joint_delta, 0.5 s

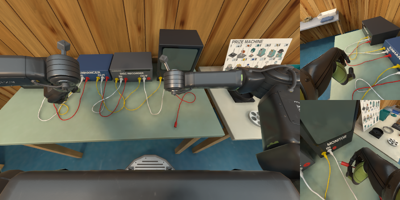R joints 86 32 -95 119 -132 101 -22, 483 -107 897, 35 30 -89, 46 -88 -12, 0, tips 17 36 106, 19 53 108, 7 45 65, -10 42 58, -22 41 52. L joints 127 58 -125 135 -105 110 -2, 383 341 980, 40 8 -91, 19 -98 0, 7, tips 18 -31 107, 18 -63 108, 6 -43 74, -10 -40 66, -22 -39 60. Torso joints 366. Base. Head 0 54. Camera 95 1 1326, 59 0 -81, 0 -100 0

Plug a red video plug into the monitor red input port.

R486447500364546511645501t501505499i501497498m500500499r499501499l500500501 L500500500500500500500499t500499501i499500500m500500500r500500500l500500500 B500500500 E499500
